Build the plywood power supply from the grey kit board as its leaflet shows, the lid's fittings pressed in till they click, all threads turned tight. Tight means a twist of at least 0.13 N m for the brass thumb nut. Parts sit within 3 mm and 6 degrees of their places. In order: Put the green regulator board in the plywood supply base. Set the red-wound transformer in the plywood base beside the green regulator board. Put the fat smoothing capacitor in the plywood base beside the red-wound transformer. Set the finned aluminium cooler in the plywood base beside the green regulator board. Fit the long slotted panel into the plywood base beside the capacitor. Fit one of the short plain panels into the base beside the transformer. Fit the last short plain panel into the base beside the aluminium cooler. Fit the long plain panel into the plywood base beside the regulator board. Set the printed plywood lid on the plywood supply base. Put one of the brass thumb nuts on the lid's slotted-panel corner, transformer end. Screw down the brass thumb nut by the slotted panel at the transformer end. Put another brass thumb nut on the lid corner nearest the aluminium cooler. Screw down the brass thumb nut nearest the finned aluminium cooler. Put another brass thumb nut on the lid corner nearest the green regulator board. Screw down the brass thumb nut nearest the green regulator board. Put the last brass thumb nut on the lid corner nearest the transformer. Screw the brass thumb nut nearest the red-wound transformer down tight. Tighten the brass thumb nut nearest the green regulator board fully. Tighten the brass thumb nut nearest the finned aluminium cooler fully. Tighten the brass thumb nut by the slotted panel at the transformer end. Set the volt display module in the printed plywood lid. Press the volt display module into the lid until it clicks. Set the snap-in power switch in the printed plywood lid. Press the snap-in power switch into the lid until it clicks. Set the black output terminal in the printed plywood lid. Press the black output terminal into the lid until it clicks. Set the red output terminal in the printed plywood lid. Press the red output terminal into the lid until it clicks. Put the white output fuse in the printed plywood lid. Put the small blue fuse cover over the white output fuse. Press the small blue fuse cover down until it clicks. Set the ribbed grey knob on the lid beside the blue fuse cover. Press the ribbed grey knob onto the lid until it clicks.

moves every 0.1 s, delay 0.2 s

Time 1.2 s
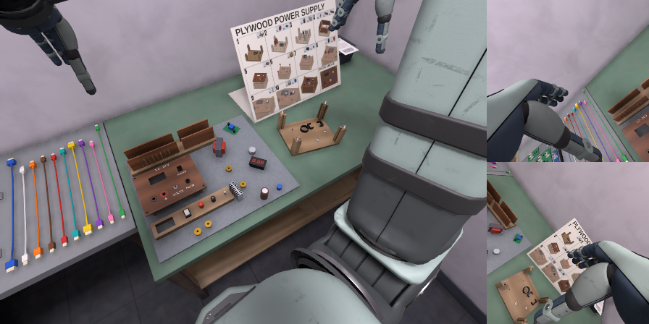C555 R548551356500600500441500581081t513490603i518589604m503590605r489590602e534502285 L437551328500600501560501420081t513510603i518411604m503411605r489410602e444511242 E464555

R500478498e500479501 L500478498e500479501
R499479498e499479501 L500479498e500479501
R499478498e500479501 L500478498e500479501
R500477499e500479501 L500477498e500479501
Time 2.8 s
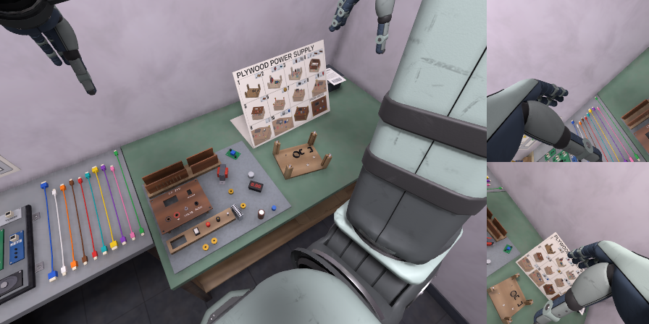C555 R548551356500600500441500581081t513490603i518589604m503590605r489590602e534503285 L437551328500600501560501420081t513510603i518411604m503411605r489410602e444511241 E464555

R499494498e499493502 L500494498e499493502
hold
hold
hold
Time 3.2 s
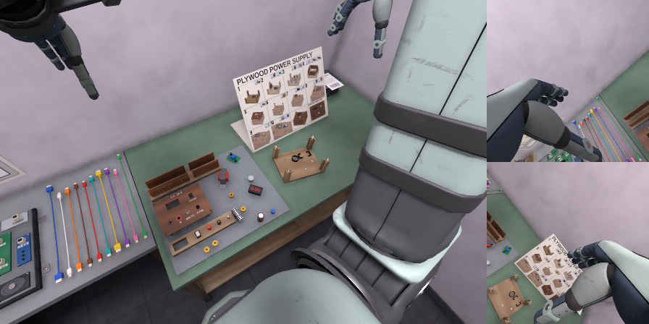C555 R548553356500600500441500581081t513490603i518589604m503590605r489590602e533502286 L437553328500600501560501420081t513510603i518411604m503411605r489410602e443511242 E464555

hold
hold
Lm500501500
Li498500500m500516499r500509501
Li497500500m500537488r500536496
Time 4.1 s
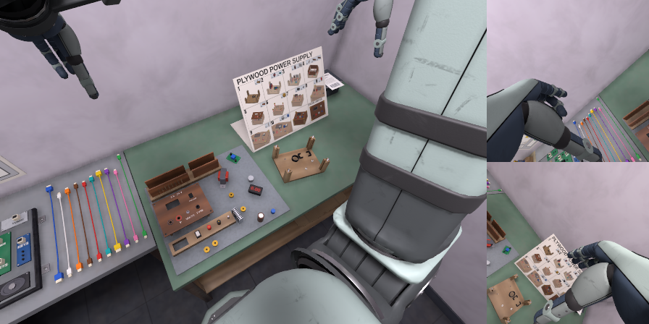C555 R548553356500600500441500581081t513490603i518589604m503590605r489590602e533502286 L437553328500600501560501420065t513510603i514411604m504454586r490456589e443510241 E464555

Lm500502494r500501493
Lm500500496r500500496
L498500499
L492501501501501499500r500499498
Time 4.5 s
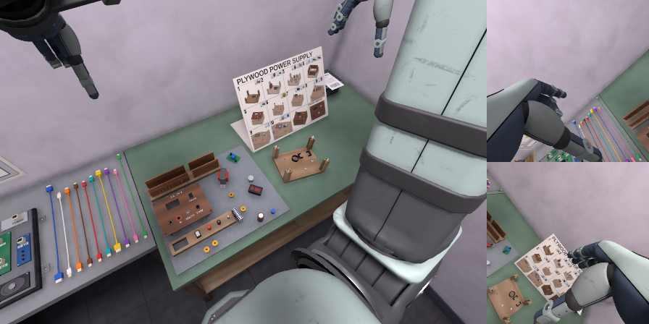C555 R548553356500600500441500581081t513490603i518589604m503590605r489590602e533502286 L437553328500600501560501420060t513511603i513411604m505464565r491467558e443510241 E464555

L482505505501503499500
L469510509501504498500
L456516513501506498500e475510504
L445523514502507497500e469513503
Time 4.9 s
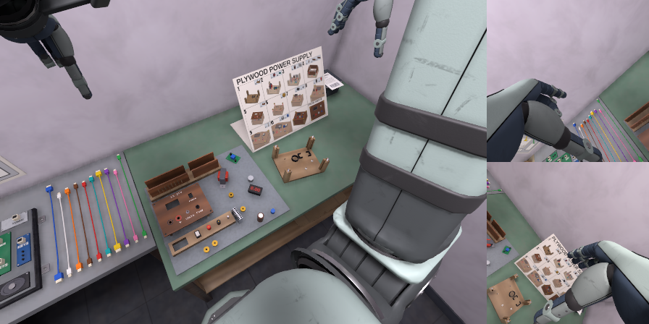C555 R548553356499600500441500581081t513490603i518589604m503590605r489590602e533502286 L432554330501600501558501419061t513511603i513411604m505463563r491466556e440511242 E464555

L435531512502508497500e462517502
R500499498 L425541507503508498500e456523501
L418553500503508499500e452529498
L414564490503508500500e450534495
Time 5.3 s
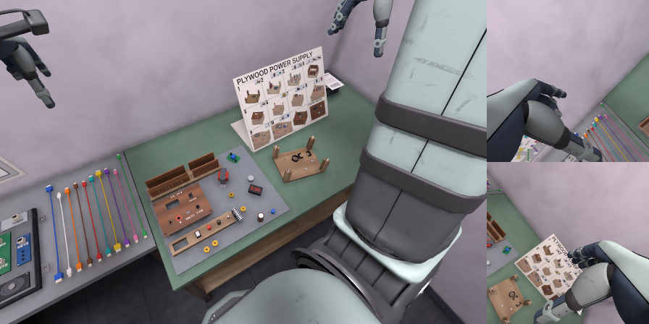C555 R548553356500600500441500580081t513490603i518589604m503590605r489590602e533502285 L407566336505600503549500413061t513511603i513411604m505463563r491466556e427517243 E464555

L413574478502509500500e451538491
L416583465502508501500e453543487
L424587452502508502500e457545483
L434588440501508502500e462545479
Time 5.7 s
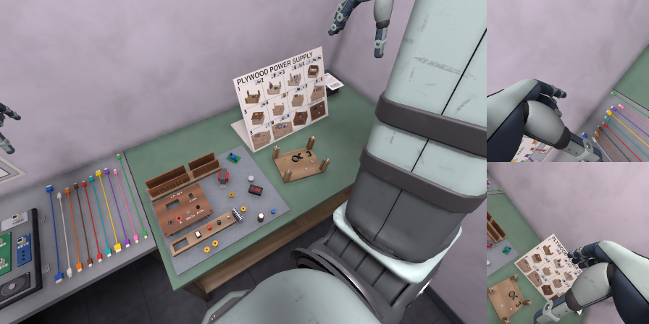C555 R549553356500600500441500581081t513490603i518589604m503590605r489590602e534502286 L372595329506600504538502408061t513511603i513411604m505463563r491466556e407530240 E464555

L445586431500507502500e467545477
L457581425499506502500e473543475
L469572423499506503500e478539474
L480562425499506502500e484534475
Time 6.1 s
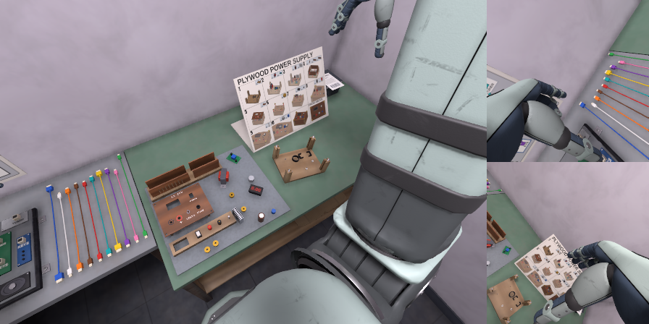C555 R549553355500600500441500581081t513490603i518589604m503590605r489590602e534502286 L346632304503600504528503404061t513511603i513411604m505463563r491466556e392548231 E464555

L489550432499505502500e487529477
L495538443498504501500e492522481
L498527456498503501500e495516484
L500516471e497511491
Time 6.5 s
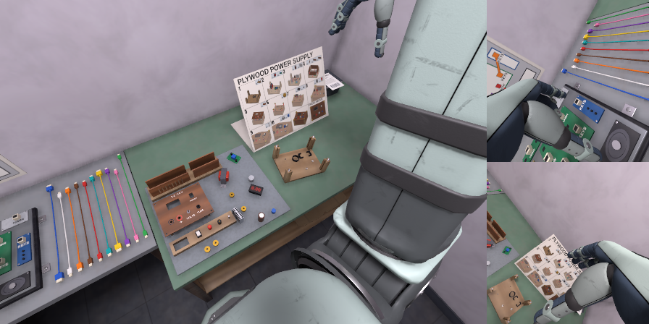C555 R549553356500600500441500581081t513490603i518589604m503590605r489590602e534502286 L338657273501600501520501402061t513511603i513411604m505463563r491466556e384562220 E464555

L501507486500501500500
L501501496
L501499500
hold
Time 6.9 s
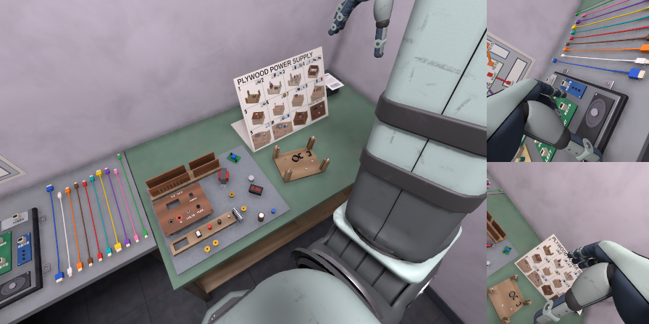C555 R549553356500600500441500581081t513490603i518589604m503590605r489590602e534502286 L337664263500600500518500402061t513511603i513411604m505463563r491466556e383567216 E464555

hold
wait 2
L502497499
hold
L502498500
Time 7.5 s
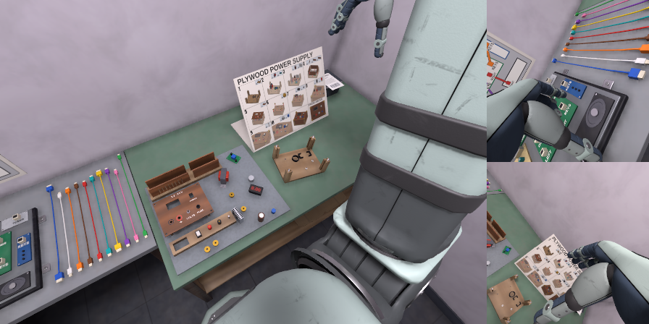C555 R549553356500600500441500581081t513490603i518589604m503590605r489590602e534502286 L337664263500600500518500402061t513511603i513411604m505463563r491466556e383567215 E464555

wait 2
L501499499t500499500i500501500
L501499499500500501500t500496501i500504501
Lt500492501i500508501
L502499499t500490501i500510501
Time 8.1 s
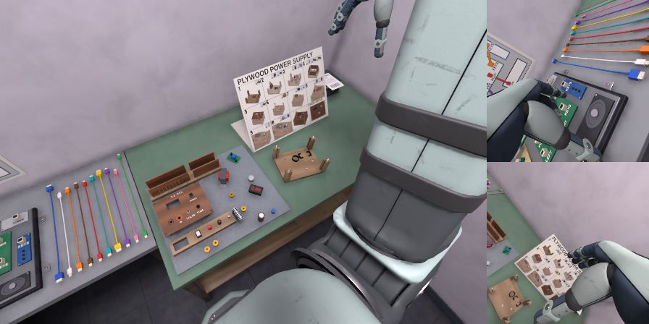C555 R549553356500600500441500581081t513490603i518589604m503590605r489590602e534502286 L338663263500600500518500402060t513510603i513412604m505463563r491466556e383566215 E464555

Lt500489500i500511500
Lt500489500i500510500
Lt500489500i500511500
Lt500488500i500511500
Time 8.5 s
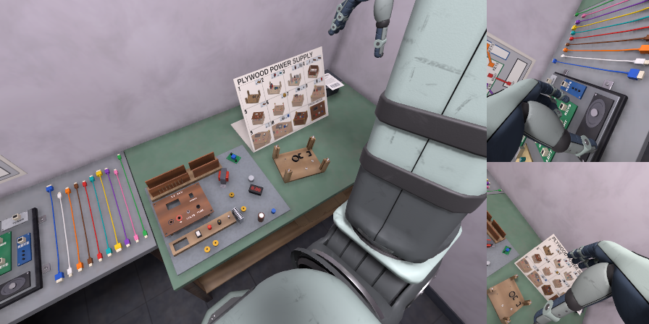C555 R549553356500600500441500581081t513490603i518589604m503590605r489590602e534502286 L338663262500600500518500402042t513498604i513424605m505463563r491466556e383566215 E464555

Lt500488500i500511500
Lt500490500i500505500 B500499499
Li500504500 B500493492
Lt500498500i500504500 B499484481
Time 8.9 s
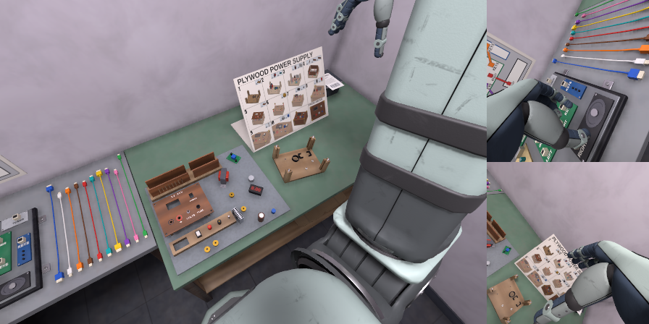C555 R549553356500600500441500581081t513490603i518589604m503590605r489590602e534502286 L338663262500600500518500402022t513485605i513437605m505463563r491466556e383566215 E464555

L503498501i500501500 B497474468
Lt501488497i501513497m500500498r500500498 B496464456
Lt500499500i500501500m500500499r500500499 B495455446
Lt500492498i500508498 B494448438
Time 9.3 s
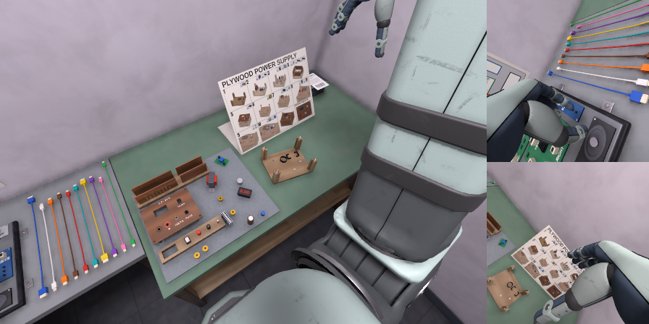C555 R550552356500600500441500581081t513490603i518589604m503590605r489590602e534502287 L339664263500600500518500402016t513481604i513440605m505463563r491466556e384566214 E464555

Lt499505501i499495501m500500501r500500501 B492443431
B491438424
B491435421
B491434420
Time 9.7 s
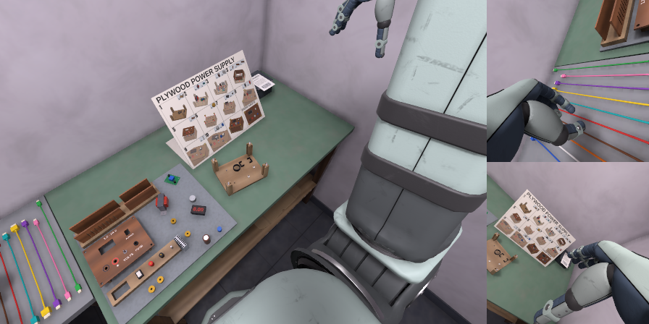C555 R549553356500600500441500581081t513490603i518589604m503590605r489590602e531502285 L338664262500600500518500402009t513476604i513445604m505463562r491466555e381566209 E464555

B491435421
B491437423
B492440427
B493448436
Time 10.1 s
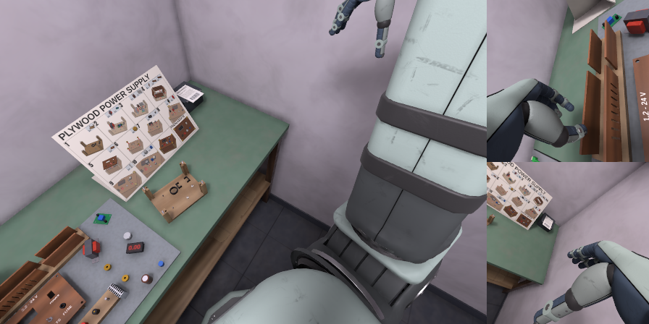C555 R549553355500600500441500581081t513490603i518589604m503590605r489590602e529501284 L338663262500600500518500402015t512480604i513442605m505463562r491466556e380566208 E464555

B494454443
B496461452
B497470464
B498480476
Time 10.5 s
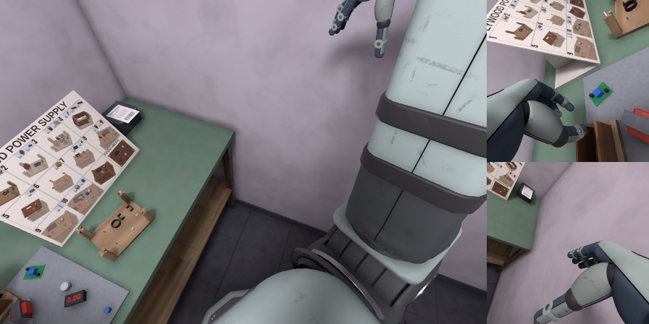C555 R549553355499600500441500581081t513490603i518589604m503590605r489590602e530501284 L337663262499600500518500402015t512480604i513442605m505463562r491466556e380566211 E464555

B499490488
hold
hold
hold
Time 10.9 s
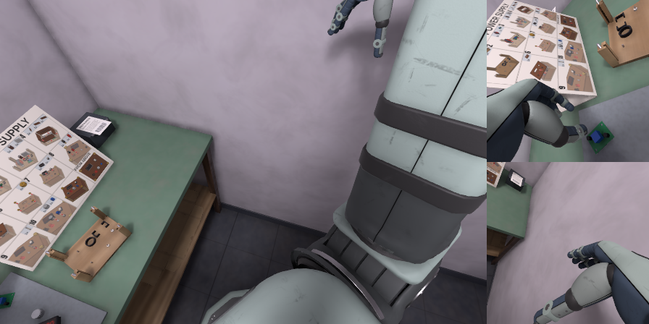C555 R548553355499600500441500580081t513490603i518589604m503590605r489590602e532501285 L337663262499600500518500402015t512480604i513442605m505463562r491466556e381566214 E464555

hold
hold
hold
E509500
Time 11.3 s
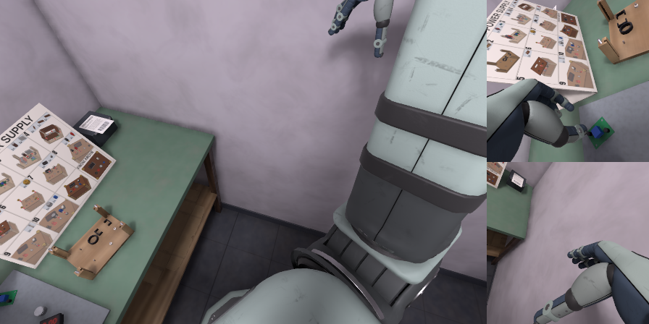C555 R549552356500600500441500581081t513490603i518589604m503590605r489590602e535502286 L338664263500600500518500402015t512480604i513442605m505463562r491466556e383566216 E464555

E531499
E561498
E593497
E622496
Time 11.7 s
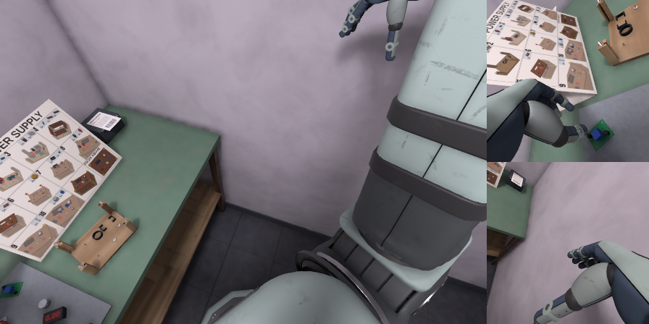C555 R557553352500600500446500584081t513490603i518589604m503590605r489590602e537502284 L340663273500600500511500401015t512480604i513442605m505463562r491466556e382566223 E468555

E643495
E655494
E657494
E649495
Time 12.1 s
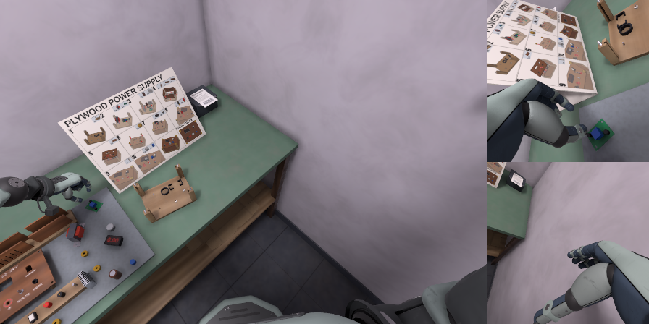C554 R608553309500600500494500600081t513490603i518589604m503590605r489590602e558502259 L380664346500600500462500408015t512480604i513442605m505463562r491466556e392566282 E497554

E631495
E605496
E572497
hold
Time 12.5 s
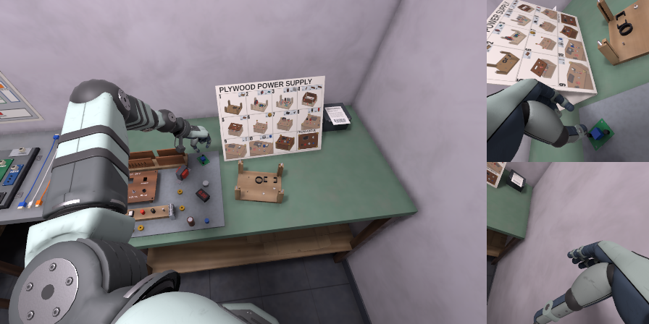C553 R633553232500600500553500585081t513490603i518589604m503590605r489590602e563502220 L469664394500600500415500447015t512480604i513442605m505463562r491466556e442567335 E532552

hold
hold
hold
hold
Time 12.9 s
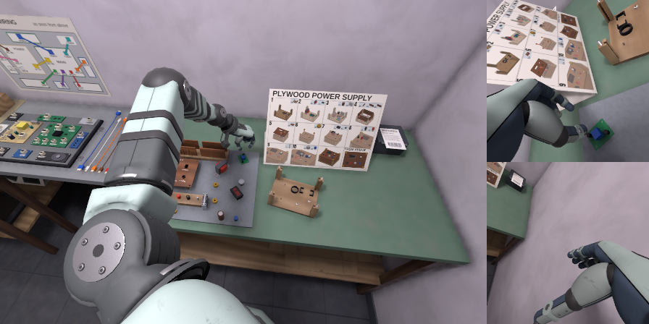C552 R631554207500600500568500573081t513490603i518589604m503590605r489590602e560502209 L500664397500600500407500464015t512480604i513442605m505463562r491466556e462567344 E543552

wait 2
L498500502
L496503507500499500500
L495509511500498500500
L495514513500498500500
L496518508
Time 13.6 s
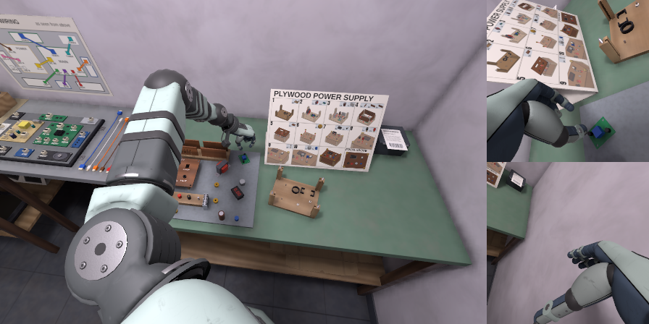C552 R631554207500600500568500573081t513490603i518589604m503590605r489590602e559502209 L499665399500600500407500464015t512480604i513442605m505463562r491466556e462569344 E543552

L497520503
L499522499
L500524498
L501524498
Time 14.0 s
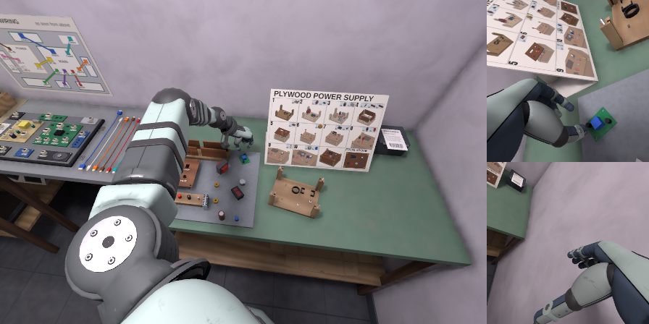C552 R631554207500600500568500573081t513490603i518589604m503590605r489590602e560502208 L498672403499600500407499462015t512480604i513442605m505463562r491466556e462580344 E543552

L500522499500499499500
L499516499
L499509498
L500502498
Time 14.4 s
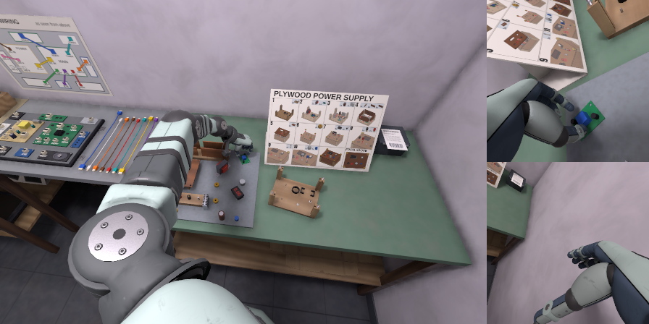C552 R631554207500600500568500573081t513490603i518589604m503590605r489590602e559502209 L498683403500600500407500462015t512480604i513442605m505463562r491466556e463593342 E543552

hold
hold
Lt500496500i500502500
Lt500495500i500503500
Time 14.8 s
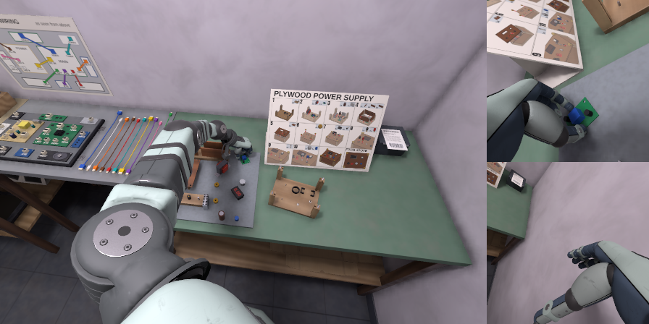C552 R631554207500600500568500573081t513490603i518589604m503590605r489590602e560502209 L498685403500600500408500462015t512480604i513442605m505463562r491466556e463597341 E543552

Lt500495500i500503500
Lt500496500i500503500
Lt500496500i500503500
Lt500496500i500503500
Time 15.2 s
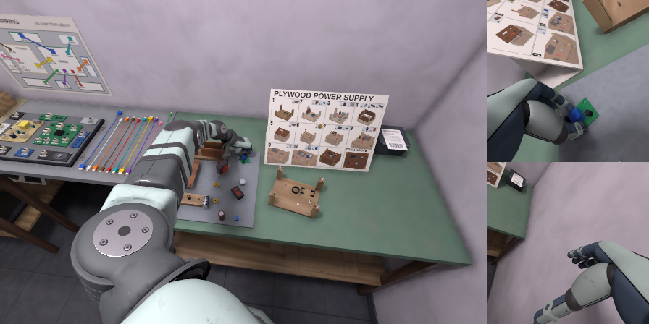C552 R631554207500600500568500573081t513490603i518589604m503590605r489590602e560502209 L498685403500600500408500462009t512475604i513444605m505463562r491466556e463597341 E543552

Lt500496500i500504500
Lt500499500i500501500
Lt501496499i501504499m500500499r500500499
Lt501491497i501508497m500500497r500500497
Lt501489496i501510496
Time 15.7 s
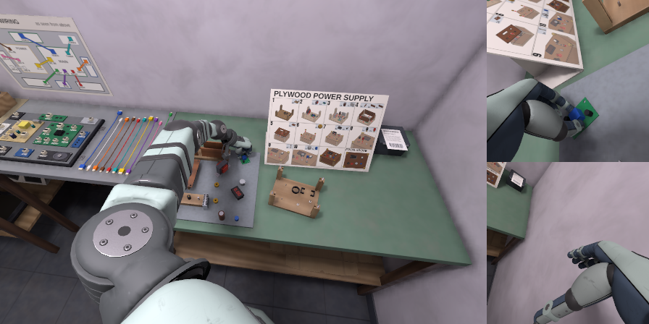C552 R631554207500600500568500573081t513490603i518589604m503590605r489590602e560502209 L498685403500600500408500462005t512473605i513446605m505463562r491466556e463596341 E543552

Li501509497m500500497
Li502510497m500500497r500500498
L500497498t501490497r500500498
L501490499m500500497r500500498
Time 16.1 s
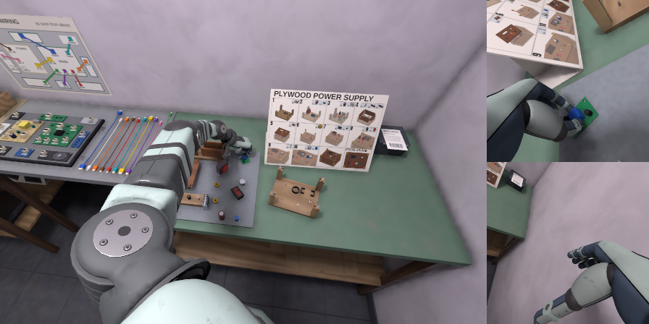C552 R631554207500600500568500573081t513490603i518589604m503590605r489590602e560502209 L498685403500600500408500462003t513471604i513447605m505463559r491466553e463597341 E543552

L501482499
L501469498m500500498r500500498
L501455497m500500498
L507452491500497501500
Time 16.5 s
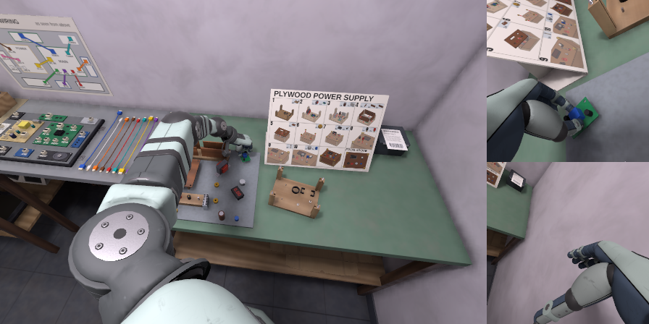C552 R631554207500600500568500573081t513490603i518589604m503590605r489590602e560502208 L498681403500600500408500462003t513471604i514447605m506463556r491466551e463591342 E543552

L517463481500492501500m500500498r500499498
L529477470500487500500
L538490460500483500500
L544497454500480501500e527471492
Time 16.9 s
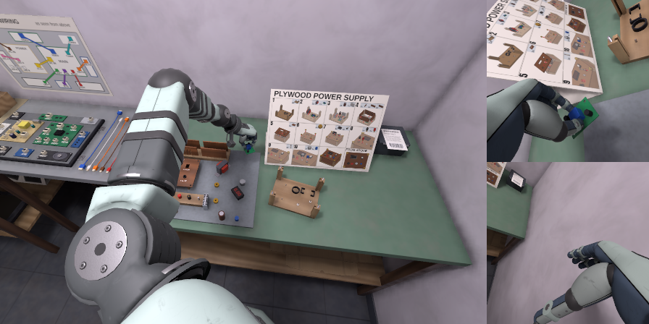C552 R631554207500600500568500573081t513490603i518589604m503590605r489590602e560502209 L503664398500600500411500454003t513471604i514447605m506463554r491466548e464568344 E543552

L545499452500480501500m500499499r500499499
L545499453500480501500
L545499454500480500500
L546500453500479500500
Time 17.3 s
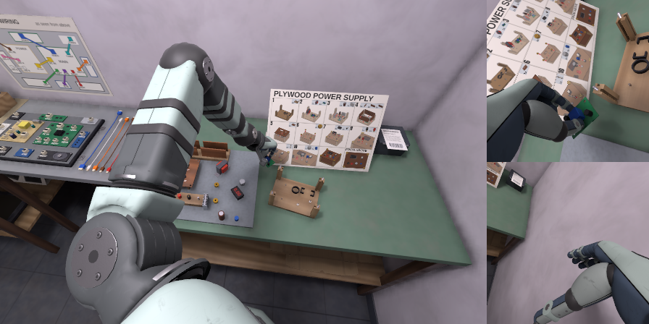C552 R631554207500600500568500573081t513490603i518589604m503590605r489590602e559502209 L521663380500600500428500431004t513471604i514447605m506462553r491465547e474554341 E543552

L547500451500477500500
L545500454500478500500
L538502460500481500500
L527503471501486500500
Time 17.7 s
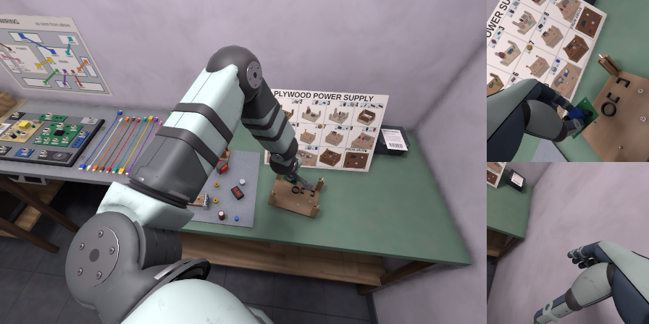C552 R631554207500600500568500573081t513490603i518589604m503590605r489590602e559502209 L542663361500600500452500412004t513471604i514447605m506462552r491464547e495552334 E543552

L513503484501492500500
L504502495500497500500
hold
hold
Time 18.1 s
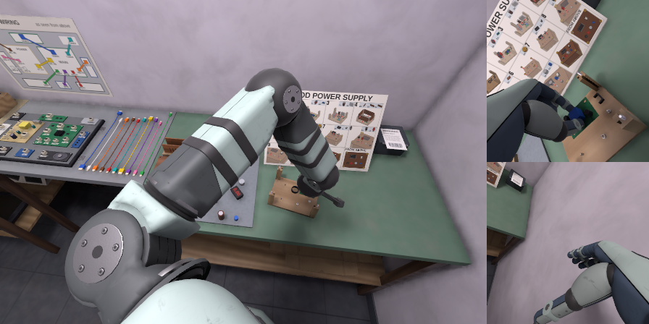C552 R630554207500600500568500573081t513490603i518589604m503590605r489590602e559502209 L552664351500600501468501405004t513471604i514447605m506462552r491464547e510557326 E543552

hold
hold
hold
hold
